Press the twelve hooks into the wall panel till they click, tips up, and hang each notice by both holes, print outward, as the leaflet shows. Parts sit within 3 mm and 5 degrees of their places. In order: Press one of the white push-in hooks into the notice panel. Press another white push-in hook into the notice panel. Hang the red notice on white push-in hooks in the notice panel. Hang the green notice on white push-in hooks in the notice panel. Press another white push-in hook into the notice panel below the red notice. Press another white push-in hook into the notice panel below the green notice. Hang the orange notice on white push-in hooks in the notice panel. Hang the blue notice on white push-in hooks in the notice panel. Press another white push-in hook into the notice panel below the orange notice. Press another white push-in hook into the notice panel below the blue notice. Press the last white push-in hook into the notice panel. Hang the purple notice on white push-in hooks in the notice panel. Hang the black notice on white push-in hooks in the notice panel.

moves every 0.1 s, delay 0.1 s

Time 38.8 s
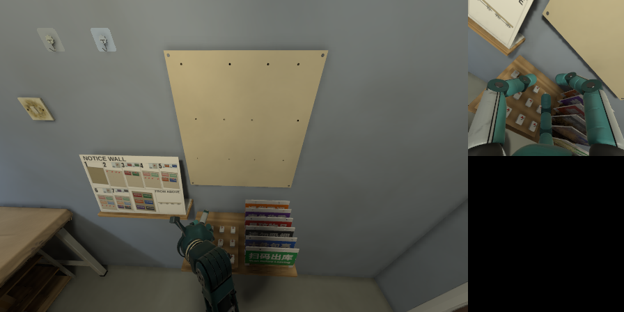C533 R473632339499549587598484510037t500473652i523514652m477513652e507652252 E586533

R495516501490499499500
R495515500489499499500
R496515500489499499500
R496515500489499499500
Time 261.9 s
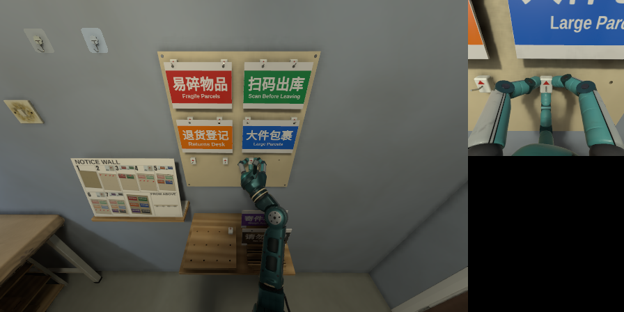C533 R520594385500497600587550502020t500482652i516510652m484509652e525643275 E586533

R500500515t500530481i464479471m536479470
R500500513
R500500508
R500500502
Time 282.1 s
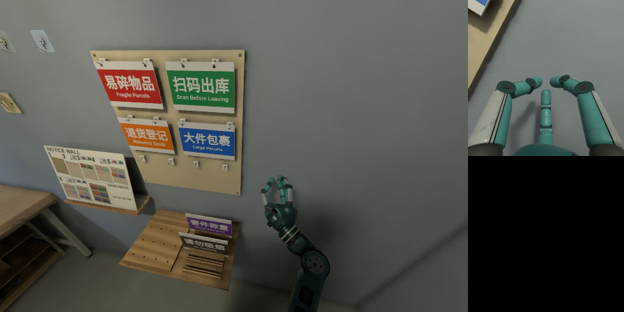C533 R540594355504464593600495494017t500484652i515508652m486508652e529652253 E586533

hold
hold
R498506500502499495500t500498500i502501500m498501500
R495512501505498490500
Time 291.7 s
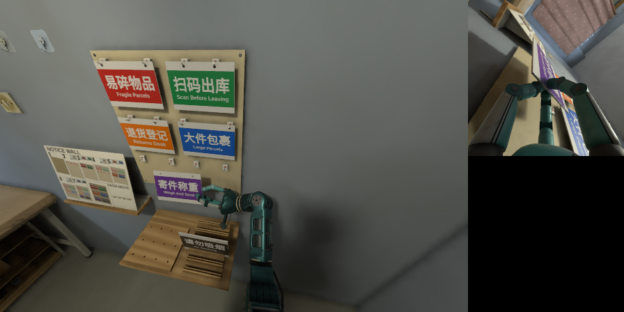C533 R469617360403484519510405471000t500494651i509505652m495503651e521636284 E586533

R449485499490501504500
R453486500490501503500
R459487502491501503500
R476491508494500502500
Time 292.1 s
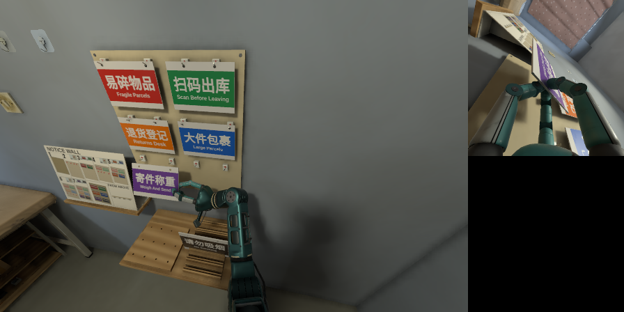C533 R447611360404482523515402486000t500494651i509505652m495503651e510634286 E586533

R492496513
R500499510
R502500504
R501500500500501500500
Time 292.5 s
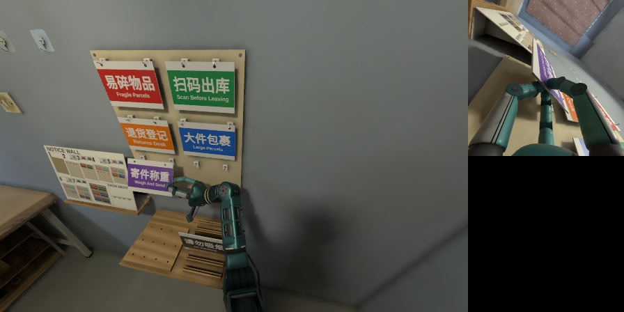C533 R440608364404482523516402491000t500494651i509505652m495503651e507630290 E586533

R500499499
hold
R500500501
R500502504500500501500
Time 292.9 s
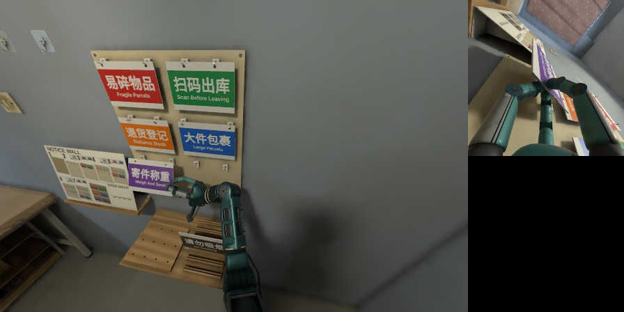C533 R440608364405482524516402491000t500494651i509505652m495503651e507630290 E586533

R500504507500500502500
R500504508
R501503508
R502503508
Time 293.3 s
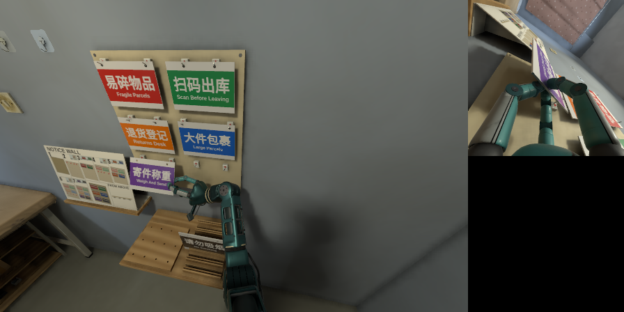C533 R440610367405480524518402491000t500494651i509505652m495503651e507629291 E586533

R502504508499500500500
R501504507
R501503507
R501502505
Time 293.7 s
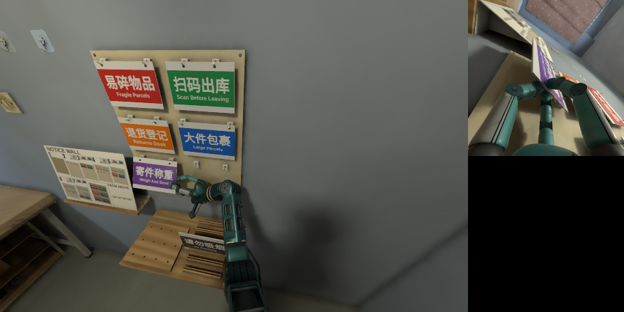C533 R441611370405481524518402492000t500494651i509505652m495503651e507627293 E586533

R501502504
hold
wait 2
Rt500524482i467481470m531482471
Rt500511491i481489485m516491486
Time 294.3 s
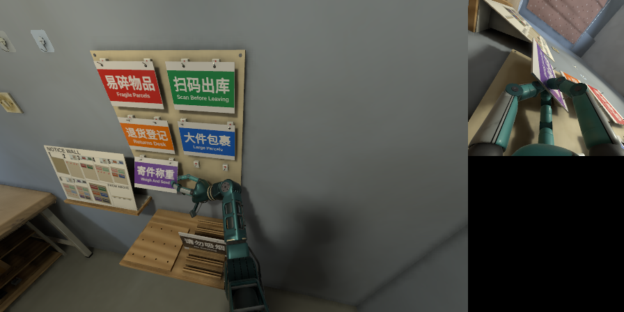C533 R441612372405481524518402492000t500494651i509505652m495503651e507626294 E586533

Rt500494499i500500497m497502498
Rt500488502i507504501m489506502
Rt500489503i507504502m489507503
Rt500490502i507504501m490506503
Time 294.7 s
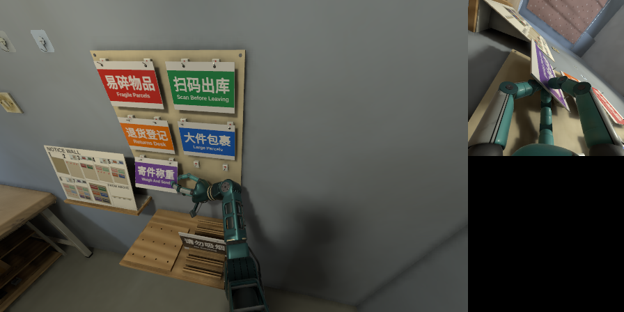C533 R441612372405481524518402492006t500488650i511507651m492505650e507626294 E586533

Rt500497500i503502500m496502501
Rt500501500i501500500m499500500
R500500500502503498500t500502500i499499500m501499500
R500501500504508495500t500501500
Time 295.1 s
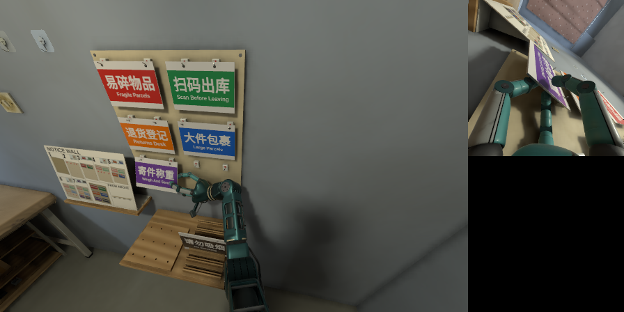C533 R441612372405481525518402492022t500481653i517510652m483510653e507626294 E586533

R499501500506512493500
R499500502507513493500
R500501504508514494500
R500502505508514494500
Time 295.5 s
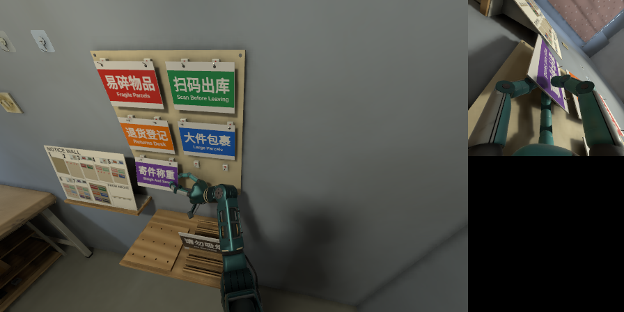C533 R441613374409487540505402480020t500482652i516509652m484509653e506631289 E586533

R500502505509514494500
R500501505510514494500
R500502505510515495500
R500501506510515496500
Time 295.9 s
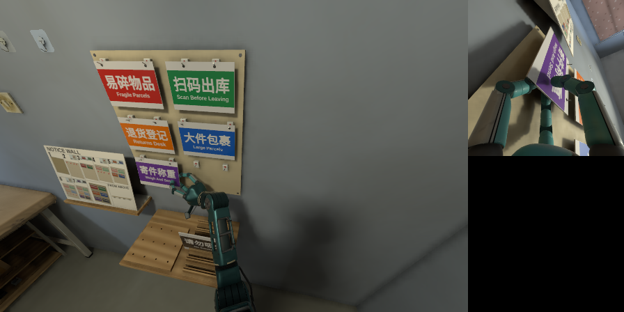C533 R441614376418488556491406467020t500482652i516509652m484509653e502636283 E586533

R502501504508511497500
R507500500504505499500
R513500497
R518500495
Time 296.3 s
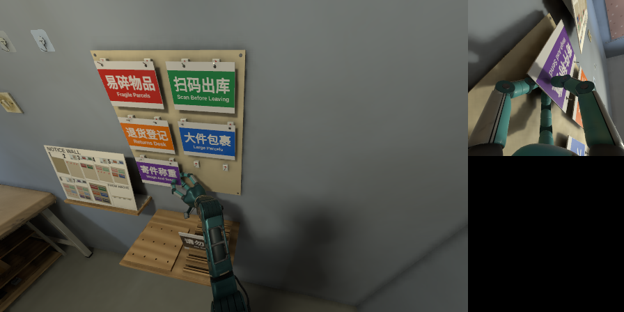C533 R444614378426485565483410460020t500482652i516509652m484509653e501639278 E586533

R519500489500500500500
R519500481
R519504481502497498500
R521509490506490495500
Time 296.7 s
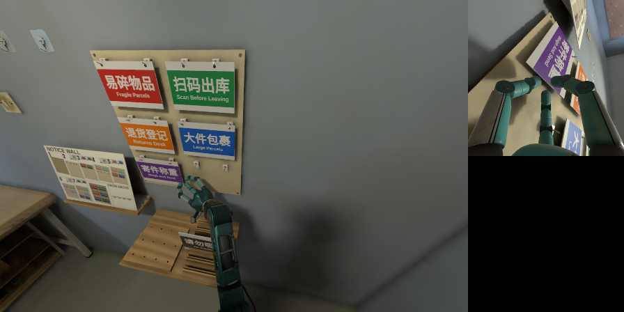C533 R451614373426485565483410460020t500482652i516509652m484509653e504643274 E586533

R525519497507486493500
R530530498506487493500
R533535496504489495500
R535535494501492497500
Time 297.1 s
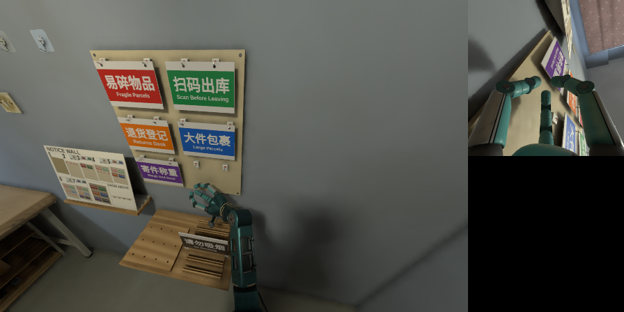C533 R463624369414488549483416449020t500482652i516509652m484509653e512644272 E586533

R539532492498494498500
R542527490497495499500
R544520487497495500500
R545513482496495500500
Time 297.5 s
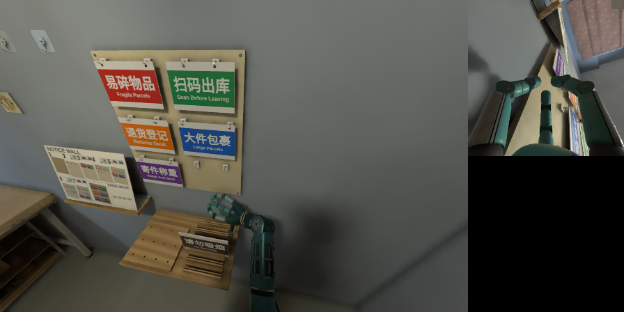C533 R478636366410490542486415449020t500482652i516509652m484509653e521646270 E586533

R544508477495494501500
R542506472495493502500
R539510470495493502500
R535517469496493503500
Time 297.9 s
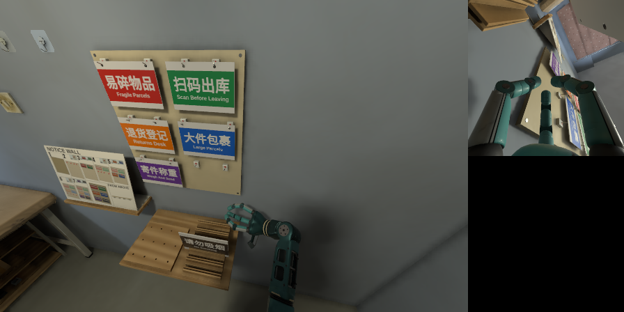C533 R500641355406491534492411455020t500482652i516509652m484509653e529646268 E586533

R525527472497493505500
R513539478499493507500
R504545480502494507500
R501546477504496507500
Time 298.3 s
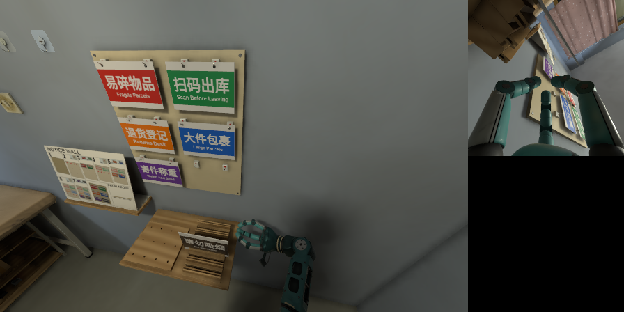C533 R509652344404486525502410457020t500482652i516509652m484509653e534647264 E586533

R497541474505497506500
R494534473505497506500
R489521481503498504500
R484507493
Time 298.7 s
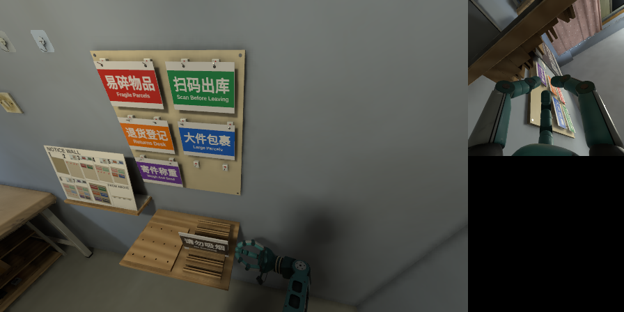C533 R508670333405474519515414452020t500482652i516509652m484509653e534649260 E586533

R485498501
R492497502
hold
hold
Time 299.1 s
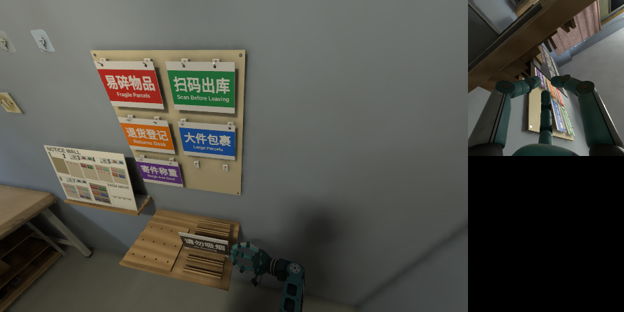C533 R503671332406473518516414451020t500482652i516509652m484509653e531650257 E586533

hold
hold
hold
hold
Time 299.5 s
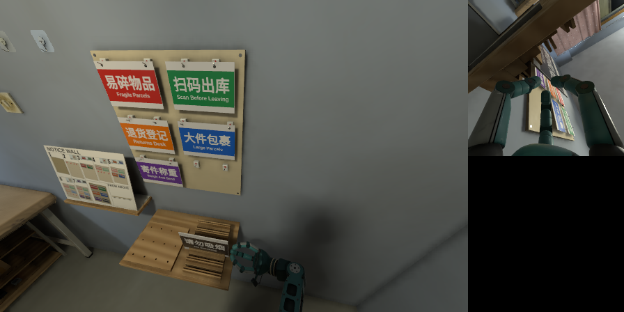C533 R503671332406473518516414451020t500482652i516509652m484509653e531650257 E586533

hold
hold
hold
hold
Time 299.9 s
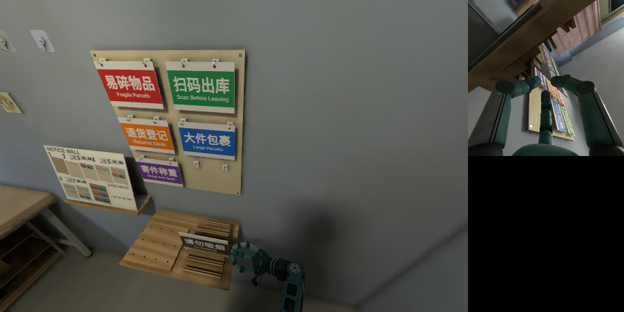C533 R503671332406473518516414451020t500482652i516509652m484509653e531650257 E586533

hold
R493499500506500499500
R487498500511500498500
R486498500508500499500
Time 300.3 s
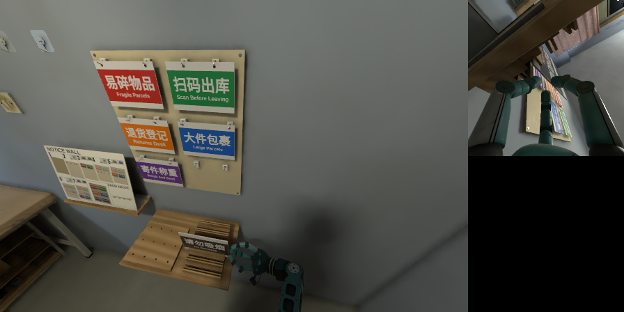C533 R501671332405473516515417446020t500482652i516509652m484509653e530650257 E586533

R488497501502500500500
R491498501497500501500
R493498502494500501500
R495499501495500501500
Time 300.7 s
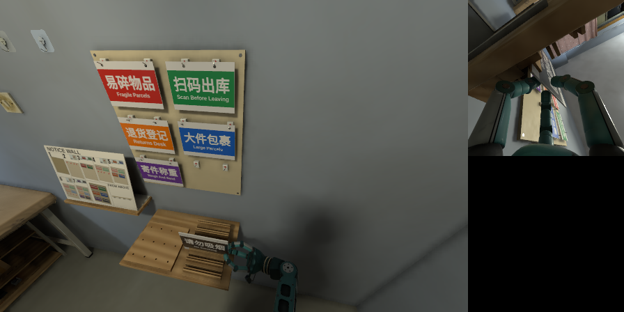C533 R496670332405472515515419444020t500482652i516509652m484509653e528651256 E586533

hold
hold
R500499500t500503500i498499500m503498500
Rt500505500i496498500m505497500
Rt500505500
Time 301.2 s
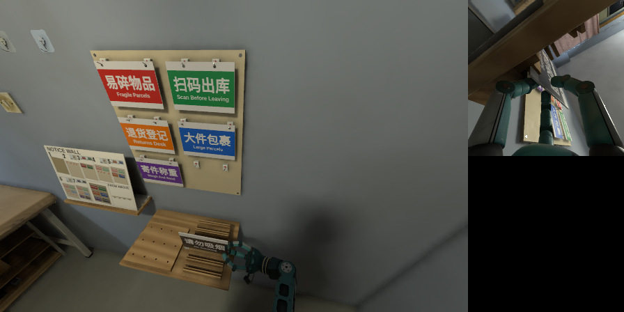C533 R495670332405472517516416448019t500482652i516509652m484509653e527651255 E586533

Rt500505500i496498500m505497500
Rt500505500i496498500m505497500
Rt500505500i496498500m505497500
Rt500506499i496498500m505497499
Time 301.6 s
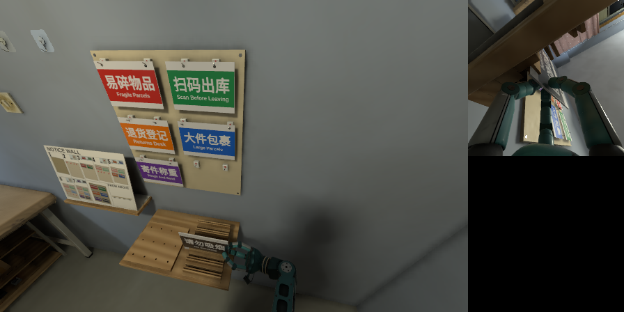C533 R495670332405472517516416448009t500487653i512507652m490506653e527651255 E586533

Rt500507499i500500499m501499499
Rt500508496i491495495m509495494
Rt500519488i476486483m523486482
Rt500528479i465480469m534480468
Rt500528479
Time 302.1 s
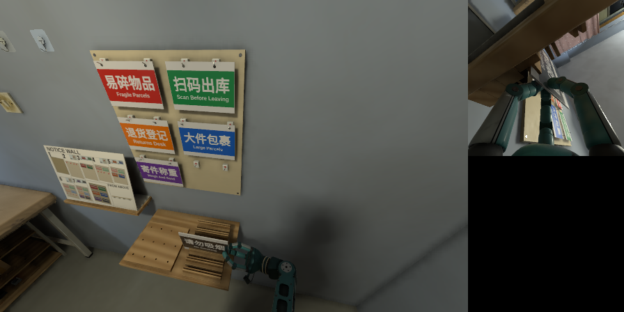C533 R495670332405472517516416448002t500492653i510506652m494504652e527651255 E586533

R500499499t500522485i471483477m527484477
R500491500t500524483i468482473m530483473
R501482500499500500500t500527479i466480468m533481468
R501473500498500500500t500526480i466481469m532481469
R501466500496500501500t500521486i472484478m527485478
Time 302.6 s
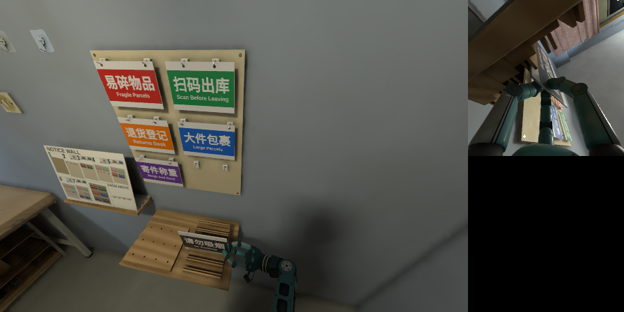C533 R495666332405472517515416448000t500494651i509505652m495503651e527652254 E586533

R504459503494499504500t500520487i473484479m526485479
R507455508493498506500
R506454515492498506500
R502455520490498505500
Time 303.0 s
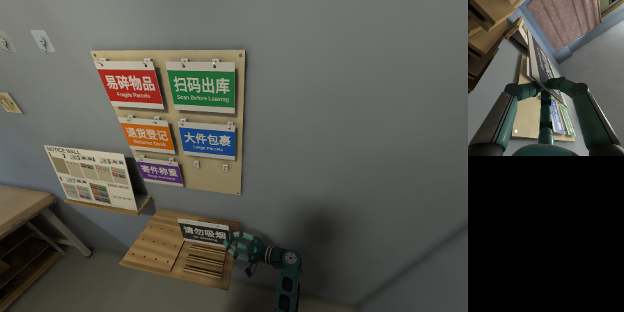C533 R497648334406470518519413455000t500493651i509505652m495503651e528651255 E586533

R499456521489499505500
R500455520489499504500
R501454517488500503500
R501454515488501502500
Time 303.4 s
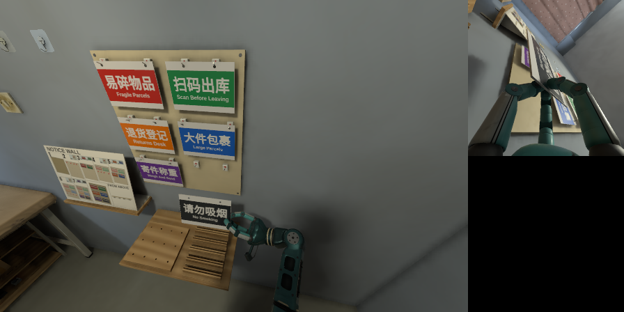C533 R497629343408467522526408470000t500493651i509505652m495503651e531647265 E586533

R501457514489501502500
R501463513490501502500
R502478515
R502492516
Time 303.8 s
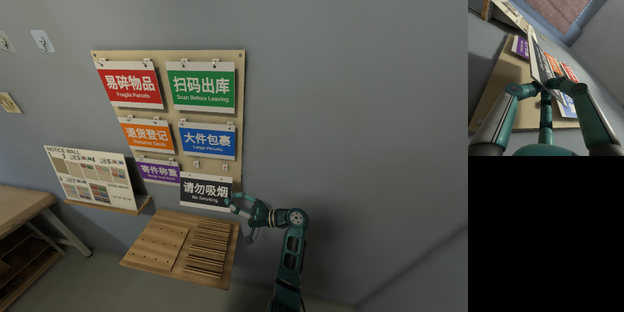C533 R498612349409469528527405484000t500493651i509505652m495503651e534641275 E586533

R502499510
R501500503
hold
hold
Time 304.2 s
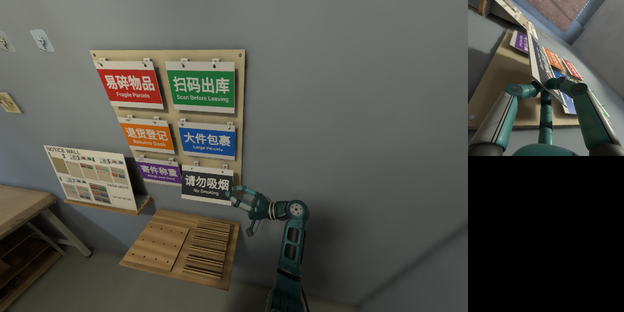C533 R498608354409470529528405487000t500493651i509505652m495503651e535638279 E586533

R500501502497500501500
R499502505496500502500
R499502506
R501502505499500501500
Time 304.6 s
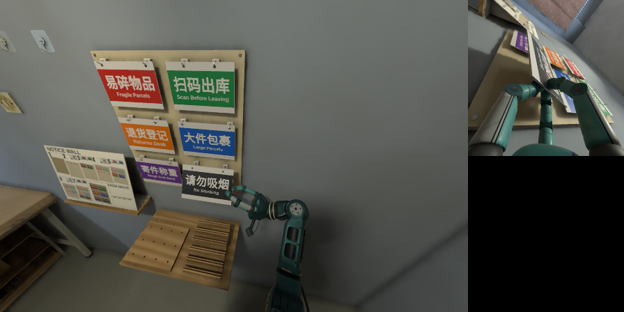C533 R498609355410469530529405490000t500493651i509505652m495503651e535637280 E586533

R502502506
R502502507500500500500
R501503507
R501504508
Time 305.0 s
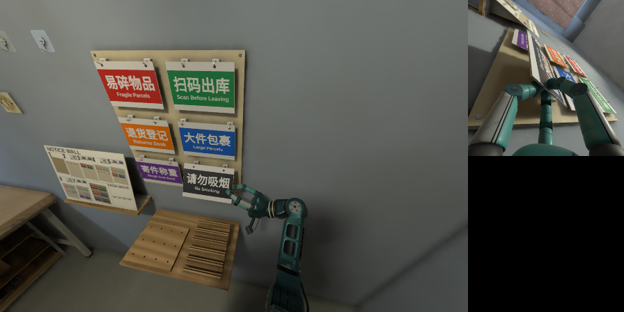C533 R499610358410469530530405491000t500493651i509505652m495503651e535636281 E586533

R501504508
R501504507
R501503505
R501502504
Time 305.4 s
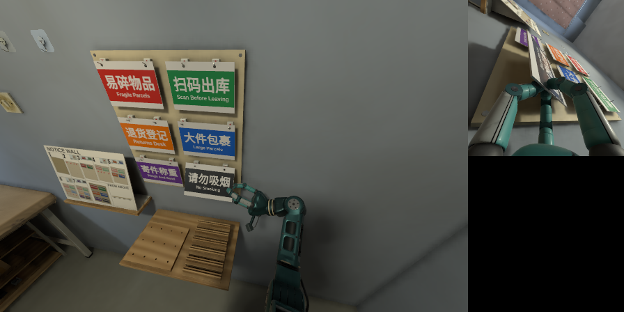C533 R499612361410469530530405491000t500493651i509505652m495503651e535634283 E586533

hold
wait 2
Rt500518488i476486481m523487481
Rt500507495i487493491m510494492
Rt500493500i501501499m495503500
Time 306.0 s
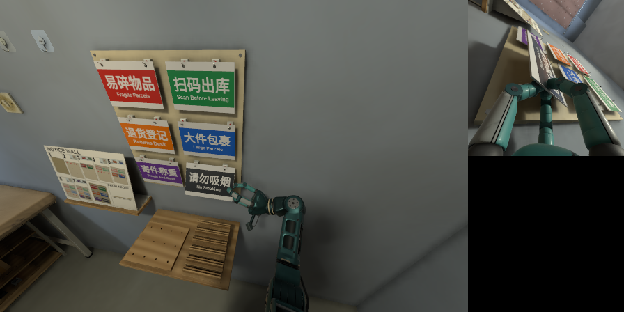C533 R499612362410469530530405491000t500493651i509505652m495503651e535634284 E586533

Rt500489501i506504501m489506502
Rt500489502i507504501m488507502
Rt500492501i506504501
Rt500498500i502501500m497502500
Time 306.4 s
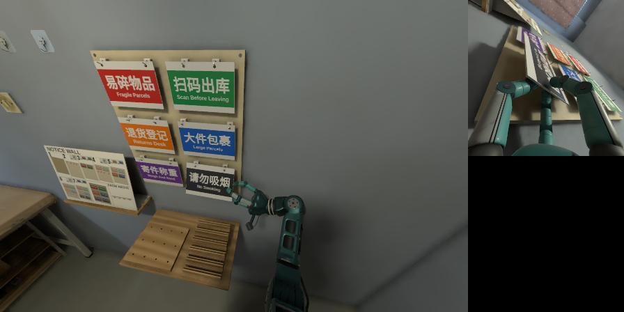C533 R499612362410469530530405491019t500482653i515509652m485509652e535634284 E586533

hold
R500500500501503498500t500501500m501499500
R500500500504508495500t500501500
R500501500506512493500
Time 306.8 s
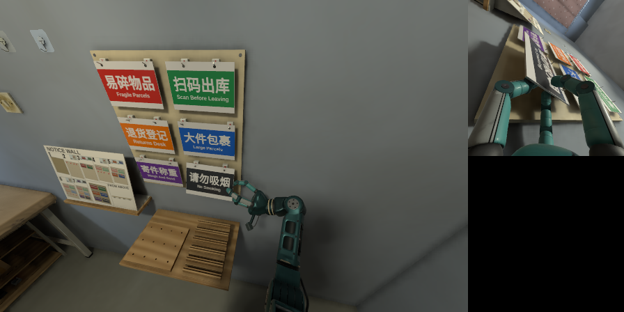C533 R499612362410470532528405490022t500481652i516509652m483510652e535634283 E586533

R499501501507514493500
R499501503508514493500
R500502505508514494500
R500502506509514495500
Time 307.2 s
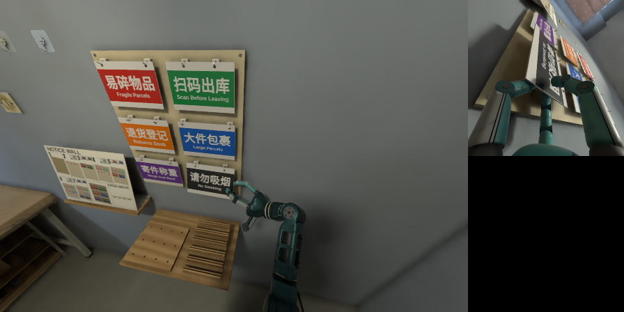C533 R499613363415475546515404476021t500482652i516509652m484509652e532640277 E586533

R500502506510514495500
R500501505510514495500
R500501505510514495500
R503501504508511497500
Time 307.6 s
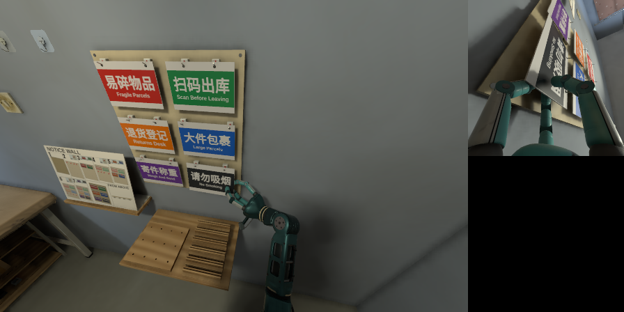C533 R500613367425473561498409458021t500482652i516509652m484509652e528645270 E586533

R507501501504506499500
R513501497
R517500495
R518500490t500494500i505503500m495503500
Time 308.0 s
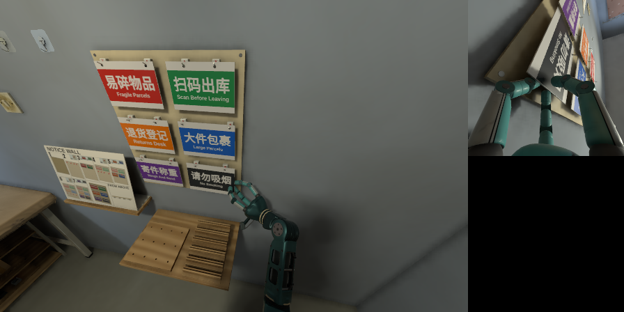C533 R503614367430471565493412454021t500482652i516509652m484509652e527647266 E586533

R518499483t500490500i508505500m491505500
R519500475
R521500467
R522500463
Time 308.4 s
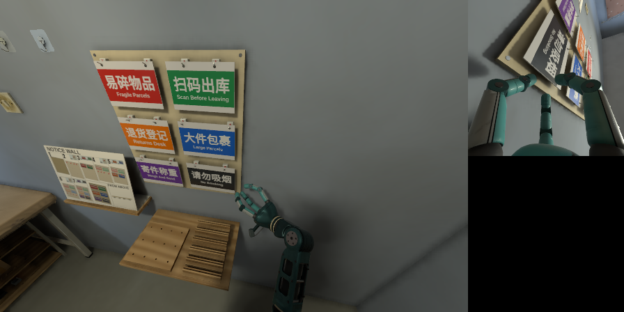C533 R512614358430472565493411454038t500472652i523513652m476514652e529649262 E586533

R522499463
R518499468
R514500474
R509500483
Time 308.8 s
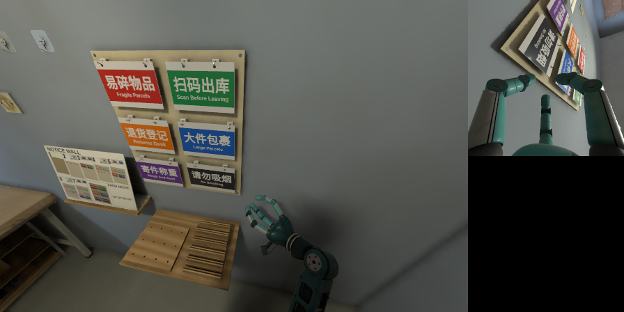C533 R521614343430472566493411454040t500472652i524514652m475514652e530652253 E586533

R504500493
hold
hold
hold
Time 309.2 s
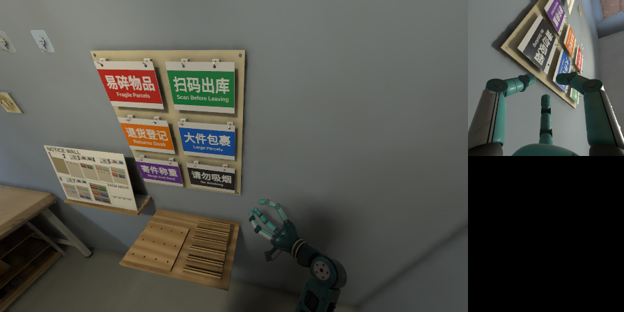C533 R523614340430471565493411454040t500472652i524514652m475514652e531652250 E586533

hold
hold
hold
hold
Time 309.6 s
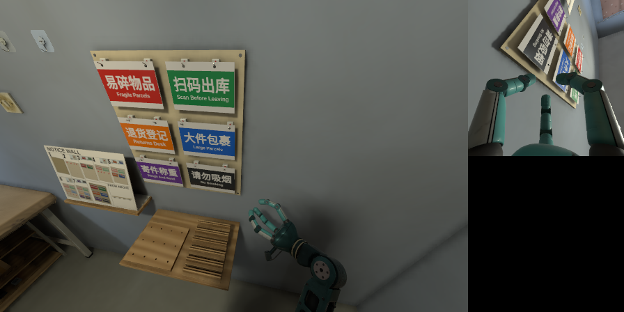C533 R523614340430471565493411454040t500472652i524514652m475514652e531652250 E586533

hold
hold
hold
hold
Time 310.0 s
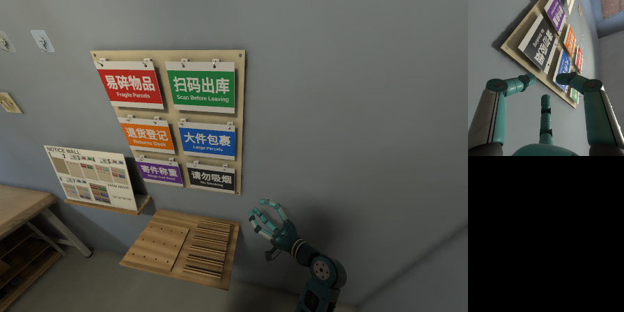C533 R523614340430471565493411454040t500472652i524514652m475514652e531652250 E586533

hold
hold
hold
hold
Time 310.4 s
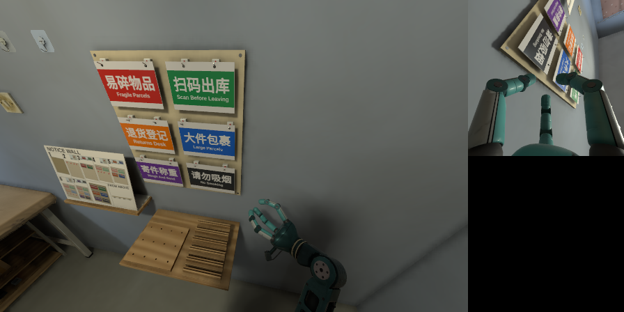C533 R523614340430471565493411454040t500472652i524514652m475514652e531652250 E586533

hold
hold
R494487503499499505500
R488475507497498510500
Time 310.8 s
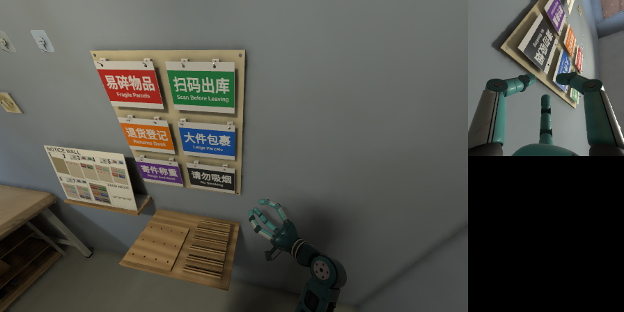C533 R523613340430471565494411454040t500472652i524514652m475514652e531652250 E586533

R487473508496497511500
R489477506496497511500
R490477505497498510500
R489477505497498510500
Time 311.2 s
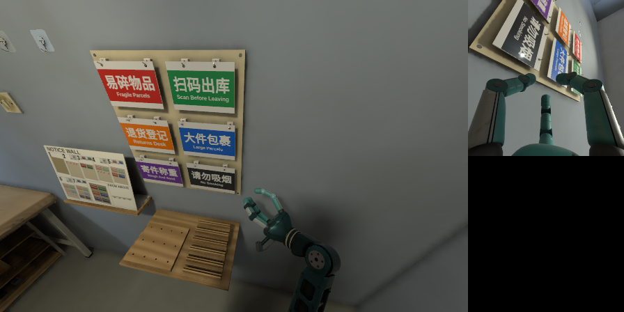C533 R517602343433463565511409459040t500472652i524514652m475514652e532650256 E586533

R489477506497497510500
R489477506497497509500
R490477506497498509500
R489476505497498510500
